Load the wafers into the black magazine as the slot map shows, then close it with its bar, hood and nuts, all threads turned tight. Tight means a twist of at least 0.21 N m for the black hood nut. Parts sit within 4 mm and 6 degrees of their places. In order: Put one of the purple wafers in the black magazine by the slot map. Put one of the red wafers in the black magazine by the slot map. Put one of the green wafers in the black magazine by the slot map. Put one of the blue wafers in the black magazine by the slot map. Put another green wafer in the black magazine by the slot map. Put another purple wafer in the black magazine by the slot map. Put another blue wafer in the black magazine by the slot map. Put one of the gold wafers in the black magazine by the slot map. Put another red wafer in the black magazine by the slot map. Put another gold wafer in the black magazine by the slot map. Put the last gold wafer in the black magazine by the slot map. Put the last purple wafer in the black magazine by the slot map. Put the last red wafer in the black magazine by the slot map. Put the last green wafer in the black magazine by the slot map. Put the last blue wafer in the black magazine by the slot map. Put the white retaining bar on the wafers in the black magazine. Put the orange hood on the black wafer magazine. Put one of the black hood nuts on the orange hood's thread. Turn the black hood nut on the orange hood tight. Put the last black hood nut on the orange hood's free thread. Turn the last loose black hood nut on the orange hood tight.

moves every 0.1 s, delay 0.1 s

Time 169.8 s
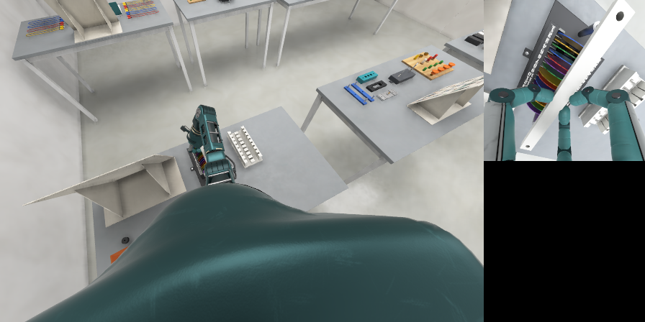C563 R450682359506600506588492546022t500474636i515508635m487507637e480625300

R499503500499499500500i500495499m505493495
R499505501i500495499m505493495
R500507501i500495499m505493495
R500507500i500495499m505493495
Ri500495499m505493496
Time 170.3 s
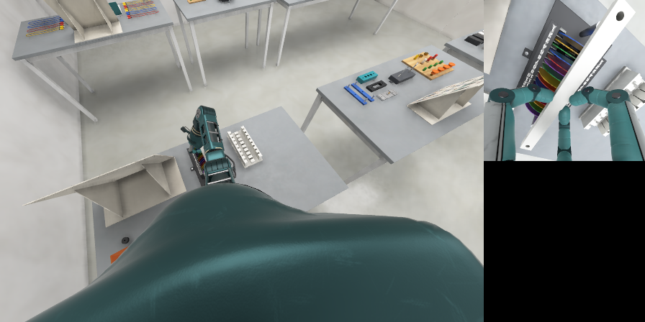C563 R450685359506600505588493547022t500474636i515508635m487507637e479624300

Ri500495498m505493495
Ri500495498m505493495
R500500500i500495498m505493495
R500503500i500495498m505493495
R500508500i500495498m505493495
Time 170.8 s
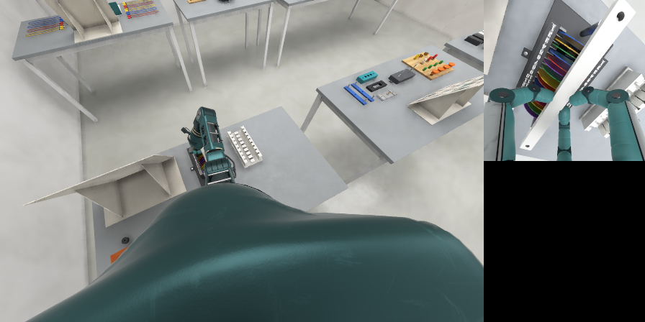C563 R450686359506600505588493547022t500474636i515508635m487507637e479624300

R500512500i500495499m505493495
R500512500i500495499m505493495
R500509500i500495499m505493495
R500504500i500495498m505493495
Ri500495498m505493495
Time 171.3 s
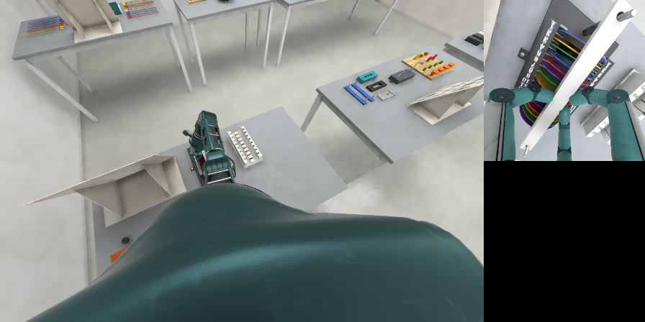C563 R450691359506600505588493547022t500474636i515508635m487507637e479624301

Ri500495498m505493495
R500500499i500495499m505493495
Rt500506497i500497499m503496497
Rt500501500i500499500m500499500
Rt500499500i501500500m499500500
Rt500498500i502501500m498501500
Rt500498500i503501500m498501500
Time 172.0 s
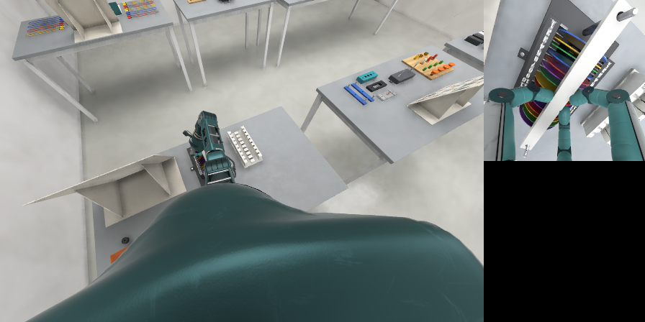C563 R450691359506600505588493547024t500472637i515509635m487508637e479624301

Rt500497500i503502500m497502500
Rt500493500i509505500m489506499
Rt500496500i510506501m487507499
Rt500499500i507504501m491505499
Rt500504500m496502500
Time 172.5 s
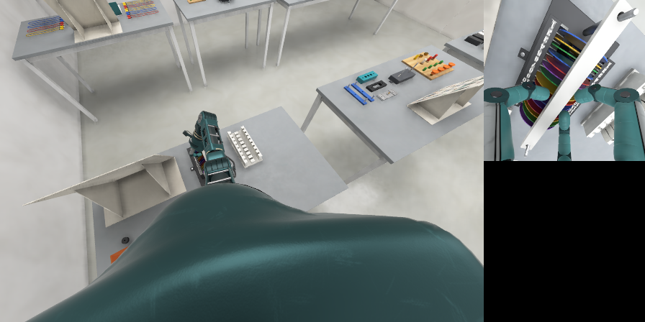C563 R450691359506600505588493547043t500466637i524514636m476514636e479624301

R500493501
R500477501
R500465500
R500465499
R500474499
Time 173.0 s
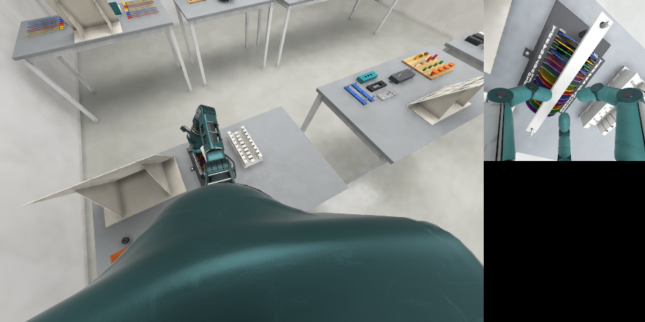C563 R450681359506600506588492547043t500470637i526515636m474515636e480624300

R500487500
hold
R500500501
hold
hold
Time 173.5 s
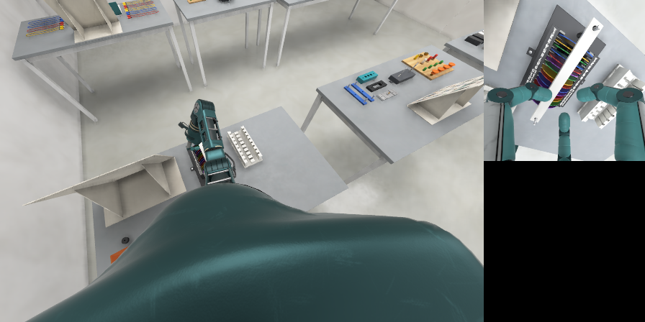C563 R450676359506600505588493547043t500470637i526515636m474515636e479624300

hold
hold
R501500500
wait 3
Rt500499502i501501502m499501502
Rt500489510i510506510m490506510
Rt500471516i527516517m473516517
Rt500457514i536521515m464521515
